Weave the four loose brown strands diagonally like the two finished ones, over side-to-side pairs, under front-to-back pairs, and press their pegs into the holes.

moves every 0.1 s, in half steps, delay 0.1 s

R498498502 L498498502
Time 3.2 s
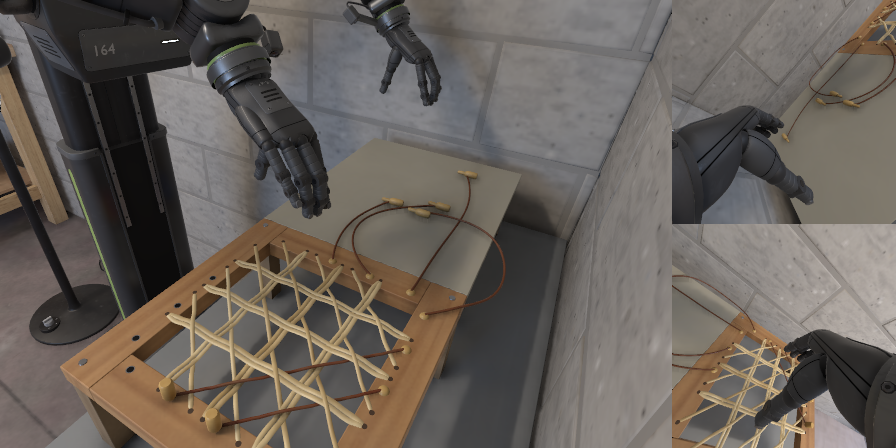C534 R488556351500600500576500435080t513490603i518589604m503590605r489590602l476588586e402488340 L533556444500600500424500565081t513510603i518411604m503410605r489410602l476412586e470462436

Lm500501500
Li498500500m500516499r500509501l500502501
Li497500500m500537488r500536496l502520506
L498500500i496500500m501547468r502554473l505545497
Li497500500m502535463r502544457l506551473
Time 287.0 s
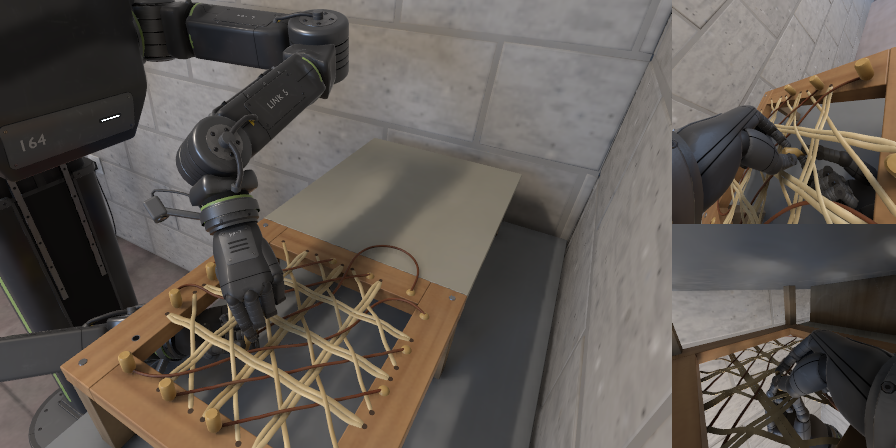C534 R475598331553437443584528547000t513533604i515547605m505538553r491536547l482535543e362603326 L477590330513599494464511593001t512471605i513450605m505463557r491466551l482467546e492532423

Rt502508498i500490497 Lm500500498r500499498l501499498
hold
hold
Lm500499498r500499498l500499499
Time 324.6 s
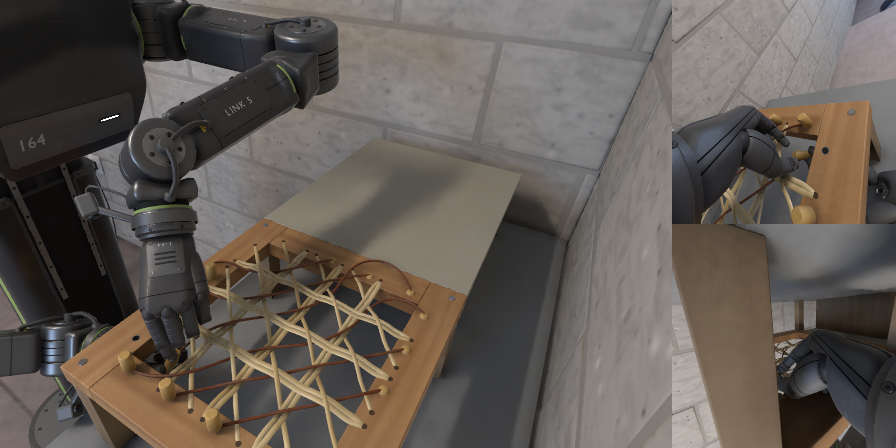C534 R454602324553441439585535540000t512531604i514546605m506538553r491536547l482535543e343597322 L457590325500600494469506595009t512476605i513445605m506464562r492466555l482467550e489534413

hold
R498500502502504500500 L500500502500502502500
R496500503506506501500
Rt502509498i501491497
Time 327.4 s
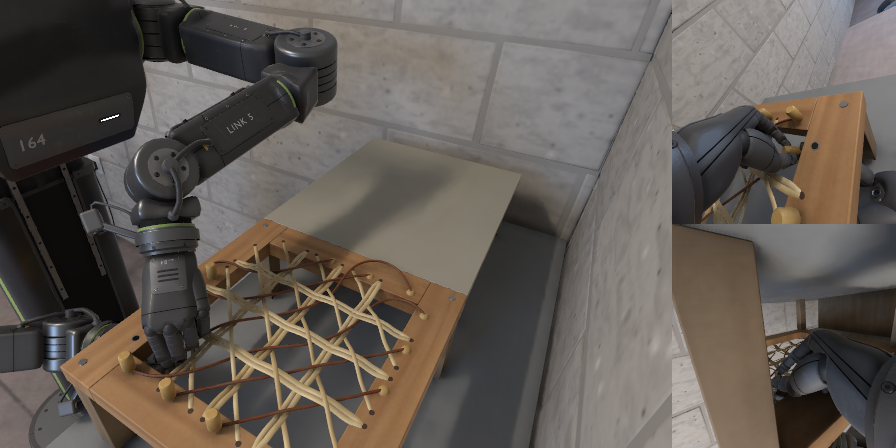C534 R453603324551443436586534538000t513532605i514546606m506538553r491536547l482535543e342597324 L456596324499600494469506595001t513470605i513449605m506464557r492466551l483467546e488538413

Lm500500497r500500498l500500498
hold
Rt501504498i501495498
Rt499500500i500499500 Lm500499499r500499498l500499499
Rt500499500i500501500
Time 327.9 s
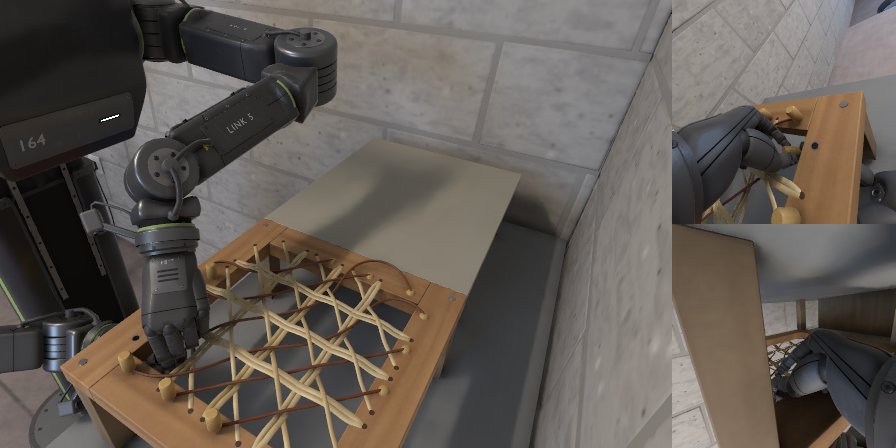C534 R453603324551443436586534538000t513531605i514546606m506538553r491536547l482535543e342597324 L456596324499600494469506595001t513470605i513449605m506463554r492466549l482467544e488538413

Rt500499500i500502500
Rt501498500i500502500
Rt500497500i499503500
Rt500496500i499504500 Lr499499499l500499500
Rt500498500m500499504r500500501l500500501
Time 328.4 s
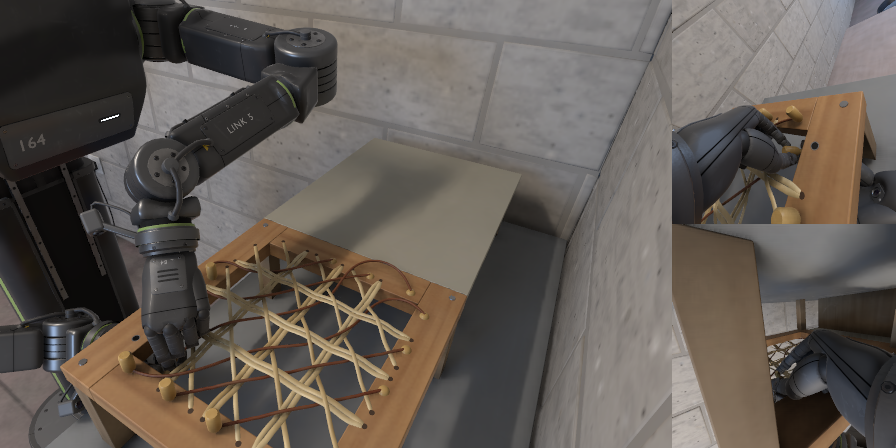C534 R453603324551443436586534538003t513528605i513549606m506538553r491536547l482535543e342597324 L456596324499600494469506595002t513470605i513449605m506462553r492465547l482466543e488538413

Rm500499503r500498505l500498505
Rm500499506r500499504l500499503
R500504502501500504500t500499500i500501500m500500504l501498503 L501482504501506496500
R498512502502500510500r500500502l501499502 L507452505501516486500
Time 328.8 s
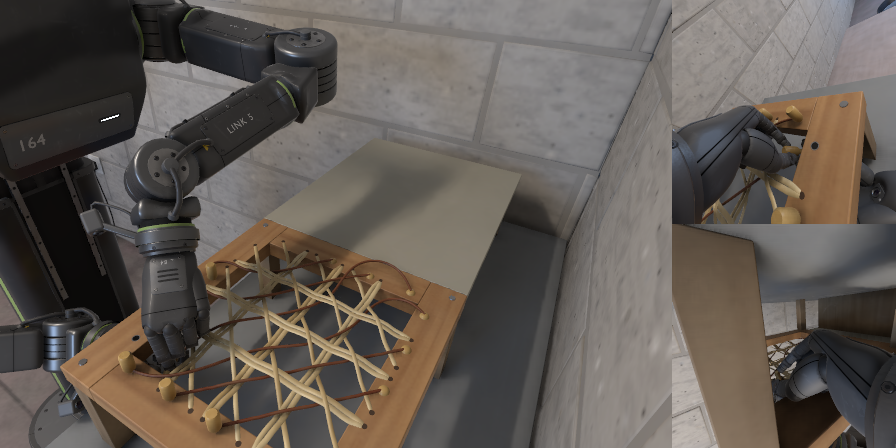C534 R453603324551443436586534538005t513526605i513552606m506536558r491534551l481533546e342597324 L456596324499600494469506595002t513470605i513449605m506462553r491465547l482465543e488538413

R498518502504500513500m500500502l501499502 L512424508504526477500
R498516502504500511500r500500502 L514408510505532473500
R498512502504500509500m500500502r500500502l500500501 L497418507505534471500e498424502
Rl500500501e496500511 L470444501505534473500e487440484
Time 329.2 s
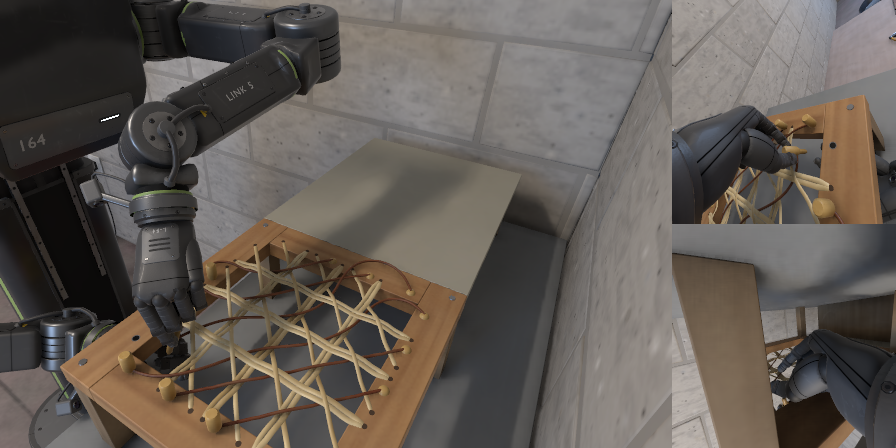C534 R454605324555447435583539539006t512525605i513553606m506536560r491534553l482532549e341597325 L458584325510599495484507598002t513470605i513449605m506462553r491465547l482465543e489530414

Rm499500502r500500502 L443472498503532473500e477458464
Rl500501501 L426488495504532475500
L422494494504532475500
L420494494504532475500
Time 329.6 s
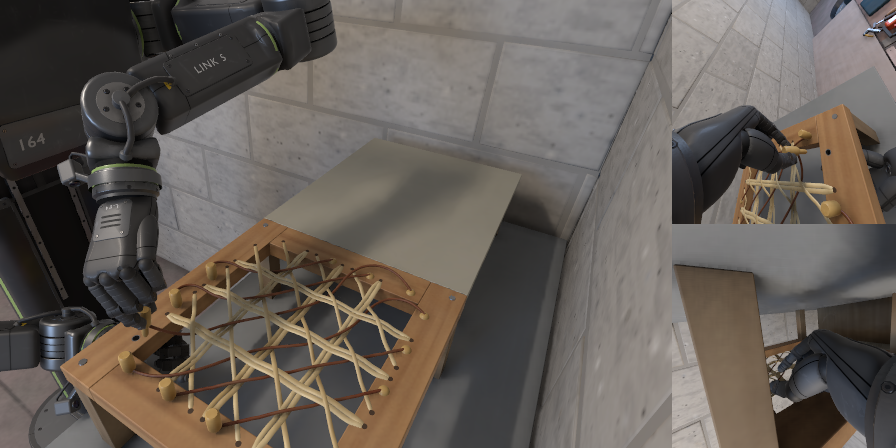C534 R453606324556449435583540539006t512526605i513553606m505536562r491534555l482533550e341597326 L450579324524597494503505600002t513470605i513449605m506462553r491465547l482465543e486521410

L428496497504528477500
L443496498503522481500
L466494492502514487500e483508475
L489492482501508494500e496528487
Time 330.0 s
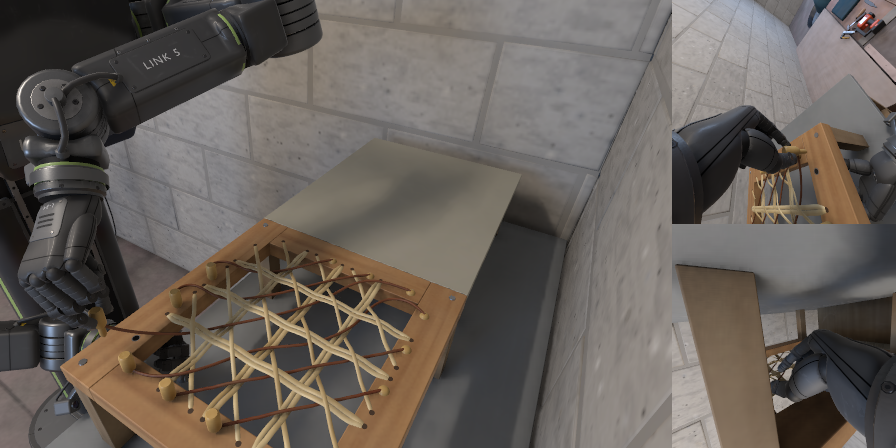C534 R453606324556449435583540539006t512526605i513553606m505536562r491534556l482533550e341597326 L439578323535593492519502598002t513470605i513449605m506462553r491465547l482465543e481518402

L511488472e501542492
L530486464e506546499
L547486469e512538510
L566488484
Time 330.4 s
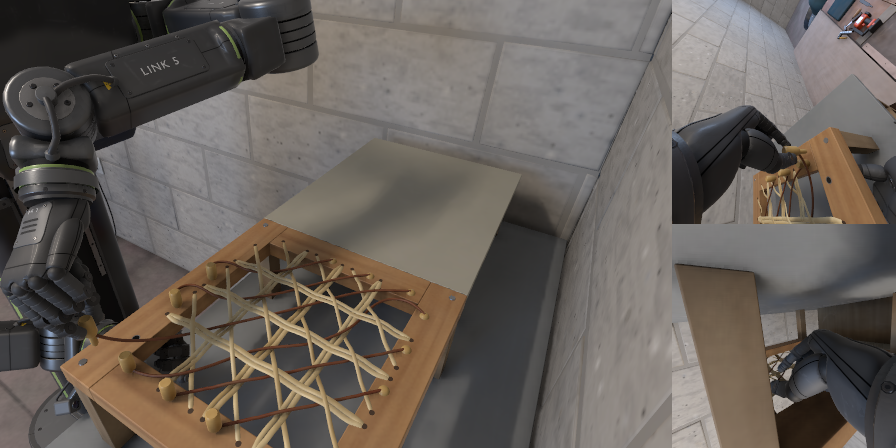C534 R453606324556449435583540539006t512526605i513553606m505536562r491534556l482533550e341597326 L441577318536593491521501598002t513470605i513449605m506462553r491465547l482465543e480523400

L569496508
L555504535
L522518553
L483528562
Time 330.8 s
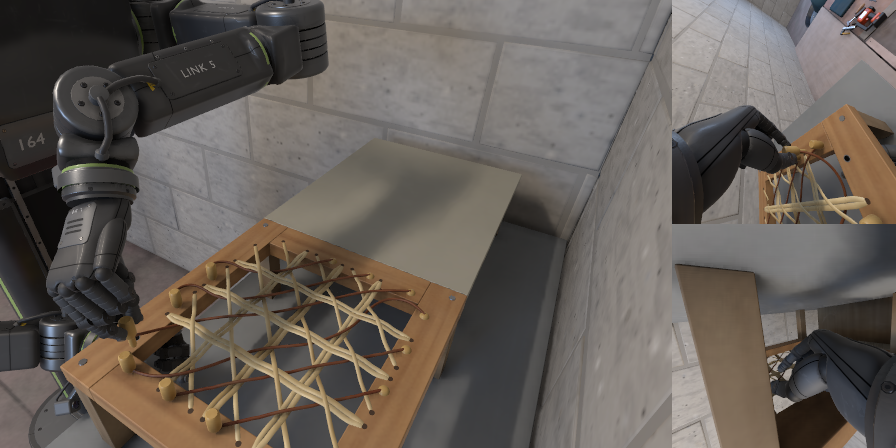C534 R454606324556449435583540539006t512526605i513553606m505536562r491534556l482533550e341597326 L451576319536593491521501598002t513470605i513449605m506462553r491465547l482465543e484526405

L459532554
L458530536
L471524520
L485514507
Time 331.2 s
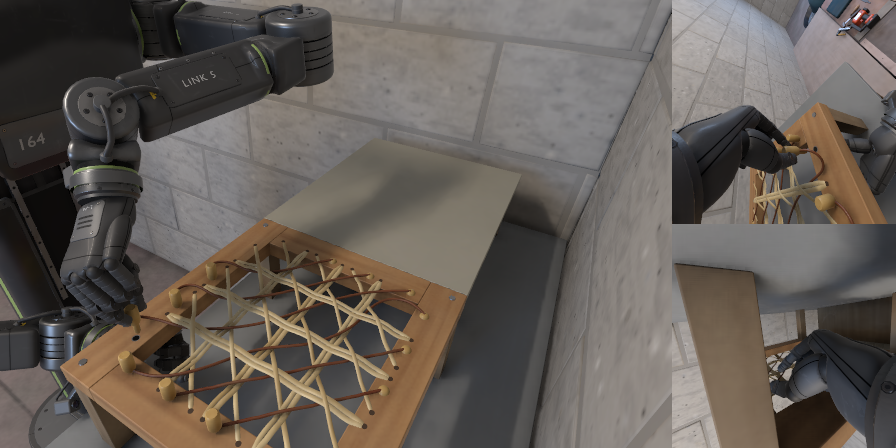C534 R453606324556449435583540539006t512526605i513553606m505536562r491534556l482533550e341597326 L446582327537593491521501598002t513470605i513449605m506462553r491465547l482465543e486529409

hold
hold
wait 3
L499502504497500496500
L497504505497500492500
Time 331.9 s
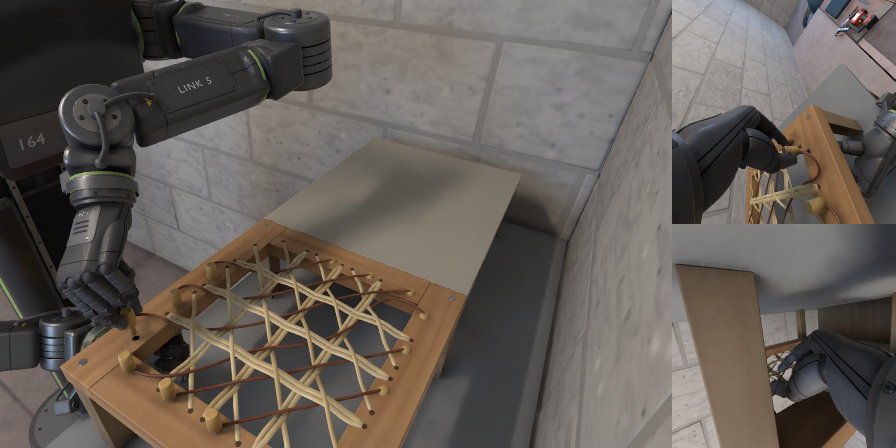C534 R453606324556449435583540539006t512526605i513553606m505536562r491534556l482533550e341597326 L445583327536593491521501598002t513470605i513449605m506462553r491465547l482465543e486531408

L497508505497500492500
L496510503
L500508502502500512500
L502504502505500528500e512504520
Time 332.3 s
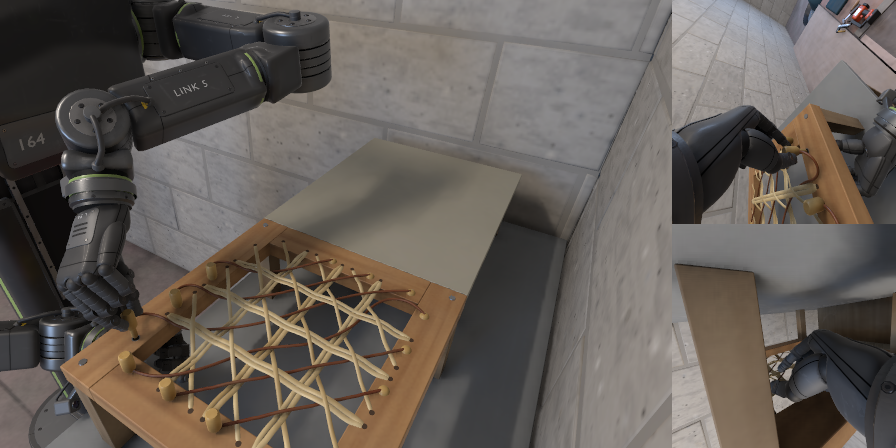C534 R453606324556449435583540539006t512526605i513553606m505536562r491534556l482533550e341597326 L445584328540591490521502598002t513470605i513449605m506462553r491465547l482465543e486531407

L506500501509502539500
L506498501508502541500
L504498501505500530500
hold
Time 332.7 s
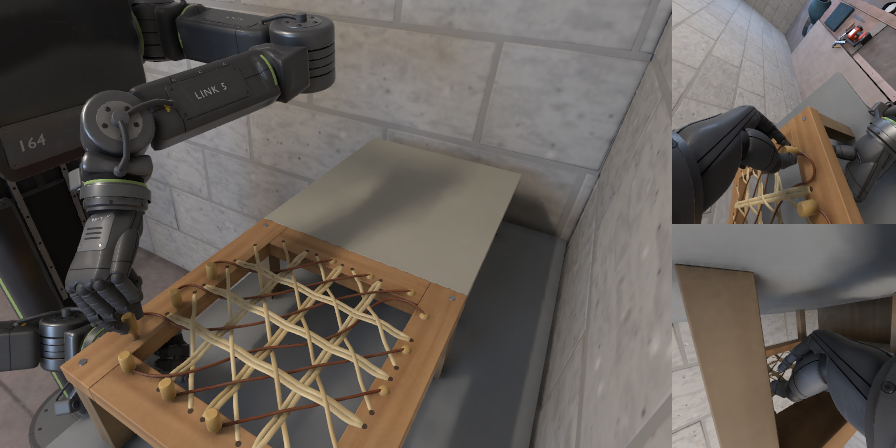C534 R453606324556449435583540539006t512526605i513553606m505536562r491534556l482533550e340598326 L445585328523597493521501598001t512470605i513449605m506462553r491465547l482465543e488532411

L500498502501500506500
hold
hold
hold
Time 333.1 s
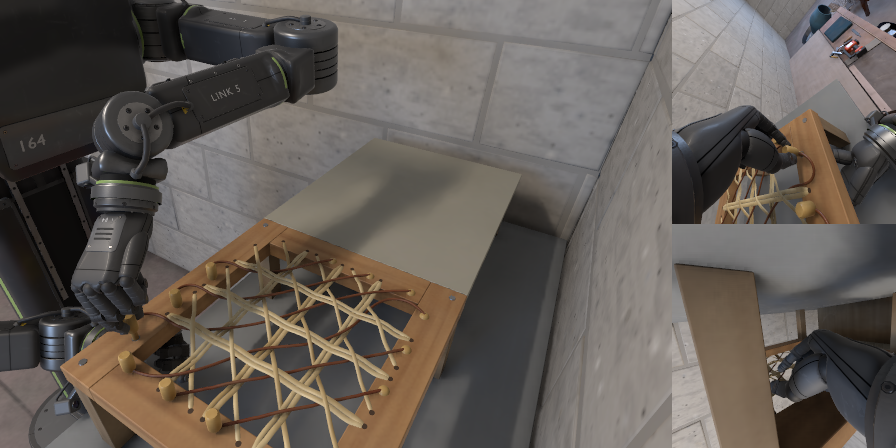C534 R453606324556449435583540539006t512526605i513553606m505536562r491534556l482533550e340598326 L445585328516599495521502598001t512470605i513449605m506462553r491465547l482465543e488533412

L498502502t502482493i503517493m500500501r500499501
L498506502t504473488i505526488
L498510502t504470485i506529485
L499512504m500500499
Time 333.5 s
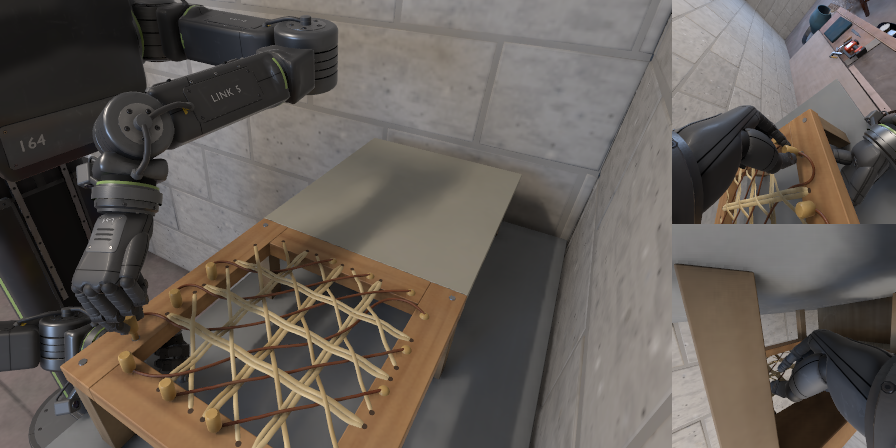C534 R453606324556449435583540539006t512526605i513553606m505536562r491534556l482533550e340598326 L445585328516599495521502598001t512469605i513450605m506462554r491464548l482465543e488534412

L499512504r500500499
L498510502
hold
L498506502
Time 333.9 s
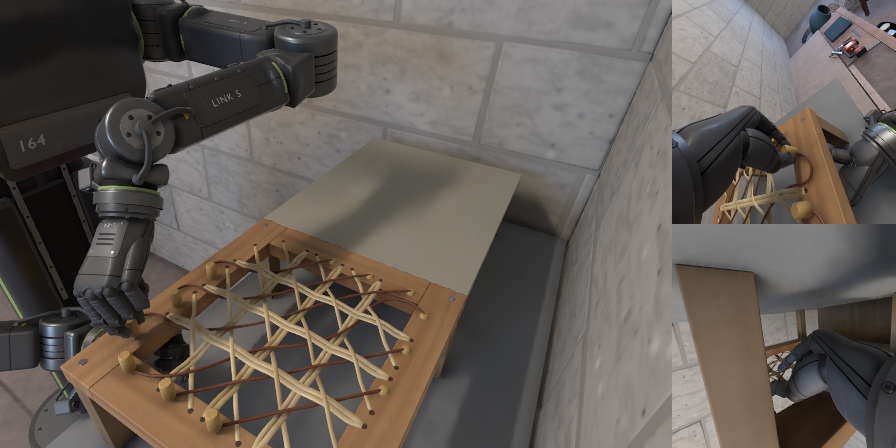C534 R453606324556449435583540539006t512526605i513553606m505536562r491534556l482533550e340598326 L445587328516599494521502598000t512469604i513450605m506462553r491464547l482465543e488535413

L501508504
hold
L500508502
hold
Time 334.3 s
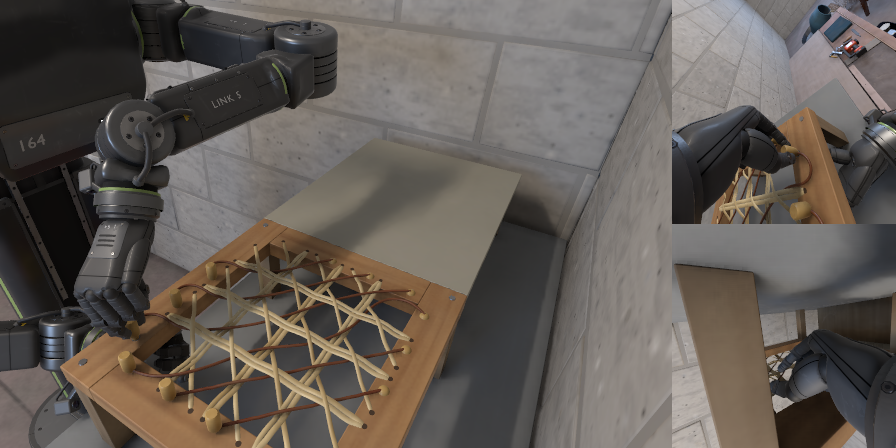C534 R453606324556449435583540539006t512526605i513553606m505536562r491534556l482533550e341598326 L445587328516599494521502598000t511468604i513450605m506462553r491464547l482465543e488535413

hold
Lt507472485
hold
hold
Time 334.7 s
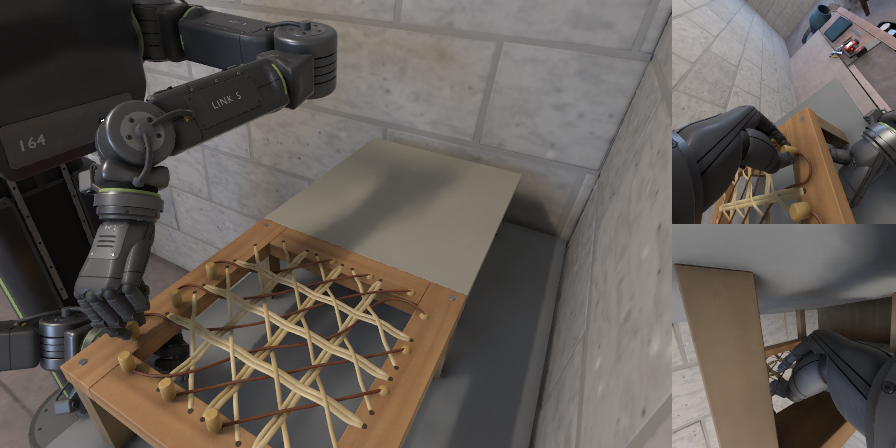C534 R453606324556449435583540539006t512526605i513553606m505536562r491534556l482533550e341598326 L445587328516599494521502598000t511468604i513450605m506462553r491464547l482465543e488535412

L499502504t503485494i502515494
L499494504t499500500i500500501
L498478502t500501500i500499500
L498462500t500501500i500499500
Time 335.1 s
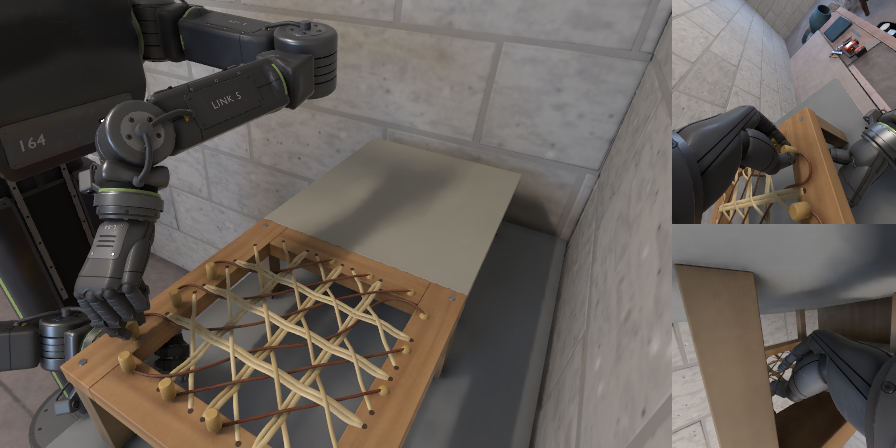C534 R453606324556449435583540539006t512526605i513553606m505536562r491534556l482533550e341598326 L445587328516599494521502598001t511469604i513448606m506462553r491464547l482465543e488535413

L496464501t500502500i500499499
L496476503t500502500i500498500
Lt501504500i500499500m500500502r500501503l500500502
Li500501500m500501506l501502504
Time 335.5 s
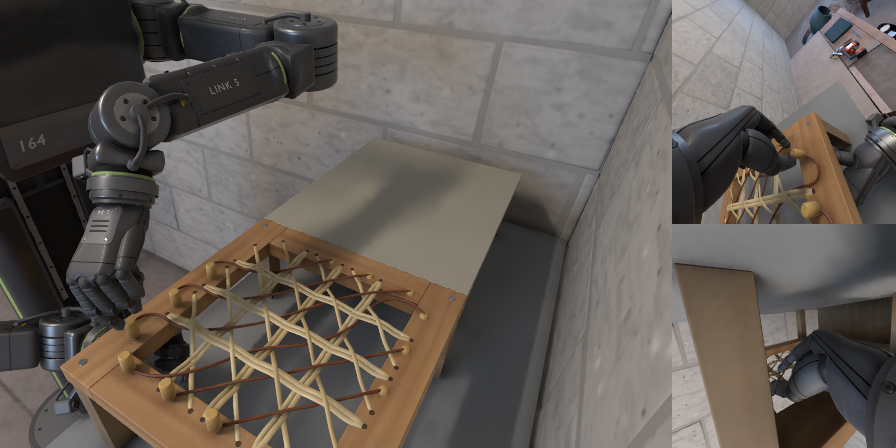C534 R453606324556449435583540539006t512526605i513553606m505536562r491534556l482533550e340598326 L445582327516599495521502598004t511472604i513447606m506463553r491464547l482465543e488532412

Lm500501504r500503504l500501503
Lt501501500i500501500m500502504r500501504l500501504
Lt501495500i501506500m499500505r500501505l500501504
L500500500498500500500t501495500
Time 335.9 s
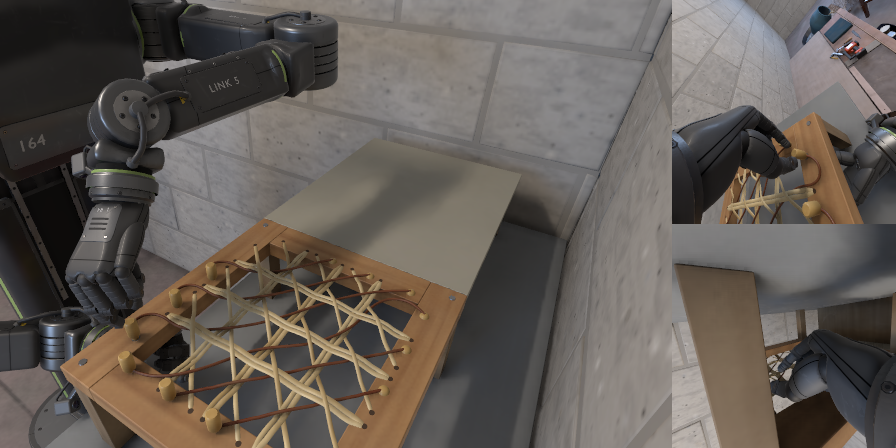C534 R453606324556449435583540539006t512526605i513553606m505536562r491534556l482533550e340598326 L445582328516599495521502598006t512474604i513447606m506464558r492467552l482466547e488532412

L500498500i501506500r500500502
Lt500496500i500506499
Lt500496500i500506499
L498500502t500496500
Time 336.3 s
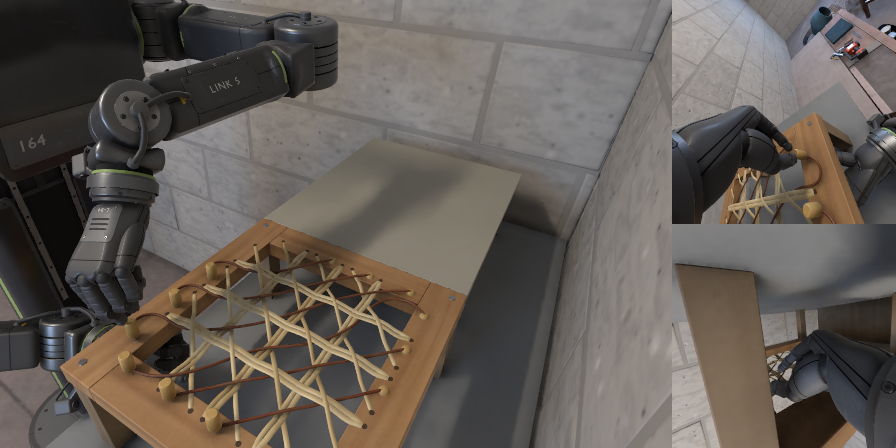C534 R453606324556449435583540539006t512526605i513553606m505536562r491534556l482533550e340598326 L445582327516599494521503598000t513469604i514454606m505464562r492467555l482467550e488532413

L498504502t500496500
L498506502t500498499
L498512502t501491497i502508497m500500499r500500499l501500499
L498518502t500495498i501505498m500500497r500500498l501500498
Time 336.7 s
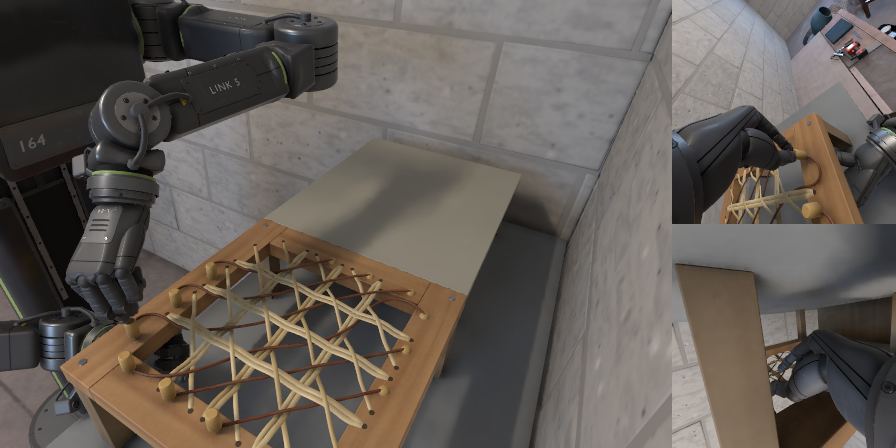C534 R453606324556449435583540539006t512526605i513553606m505536562r491534556l482533550e340598326 L445582327516599494521503598000t513467605i514456605m505464562r492467555l482467550e488533412

L500524502r500500497
L500528502t501493498i501507498l500500498
L500526502m500500498r500499498
L501522504l500499499
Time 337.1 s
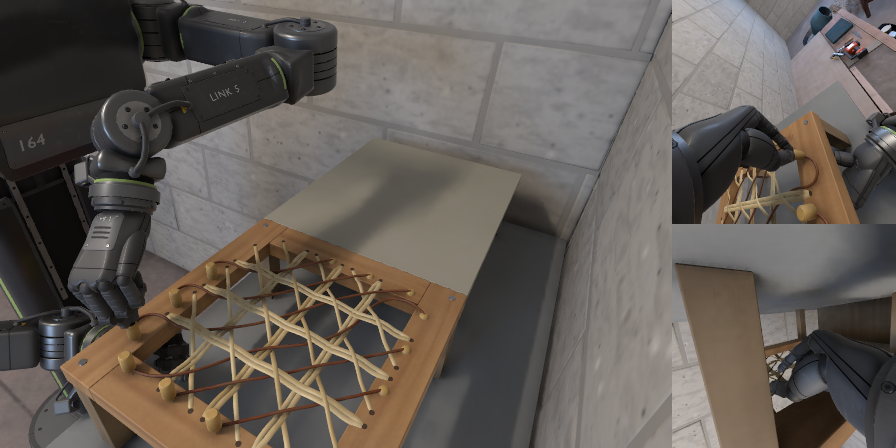C534 R453606324556449435583540539006t512526605i513553606m505536562r491534556l482533550e340598326 L445584327516599493521503598000t512466604i514458605m505464559r492467553l482467548e488534412

Li501508497
hold
hold
L502498502i501508497
L504476497500500500500e500478498
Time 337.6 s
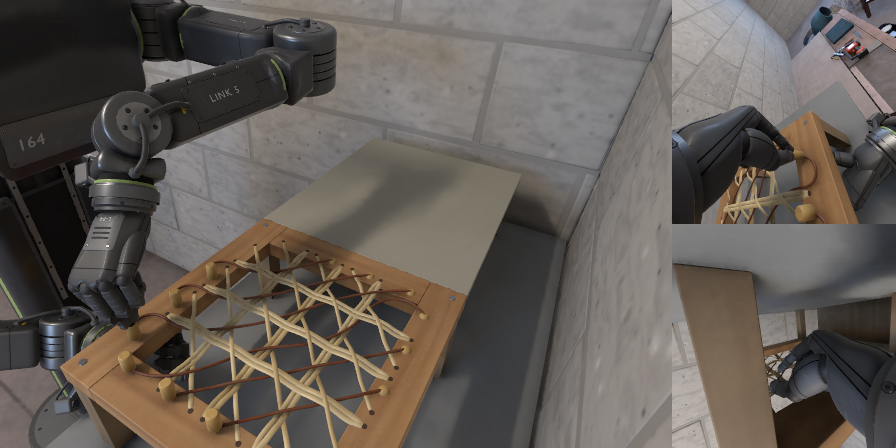C534 R453606324556449435583540539006t512526605i513553606m505536562r491534556l482533550e341598326 L445585327516598493521503598000t511465604i514457605m505463558r492466552l482466547e488535412

L509470472r500500499l500500499
L516472444t502492497i502508497m500500499
L530486421t502490496i502509496m500499498r500499498l500500498
L543500411t502489496i502510496m500500498
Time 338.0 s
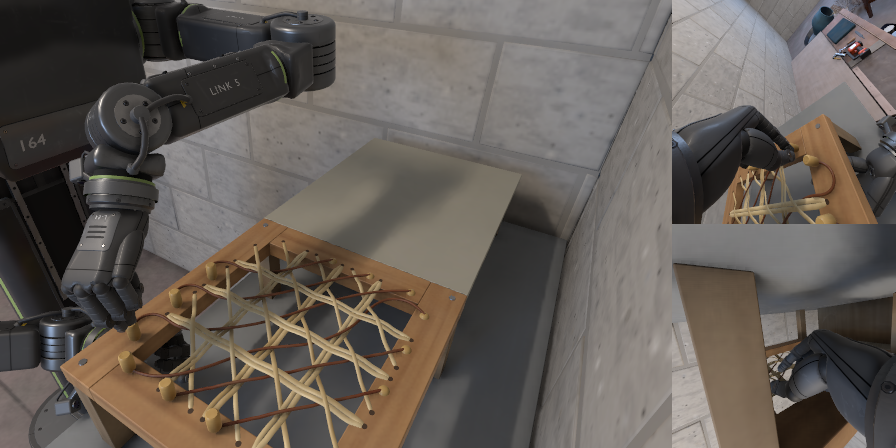C534 R454606324556449435583540539006t512526605i513553606m505536562r491534556l482533550e341598326 L447581322516599493521503598000t512466604i515458605m505463557r492466551l482466546e487532410

L540522432t502490497i501510496m500500498r500500498l500499498
L525538461i500510496m500500498r500499498
L512544486t501491497m500500498l500499498
L504540497m500499498r500499498
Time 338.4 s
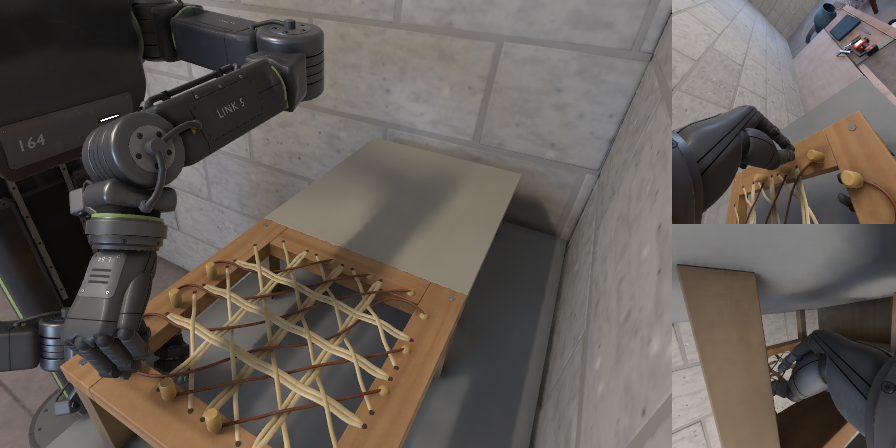C534 R453606324556449435583540539006t512526605i513553606m505536562r491534556l482533550e341597326 L452585311516599494521503598000t512465604i515458605m505463554r492465548l482465544e483534404

L501526504t501497499i501504499m500499499r500500499
L501514506m500500501r500501501l501501501
L507506515m500501503r500501502l501501502
L513502524t501496498r500501503l501501502
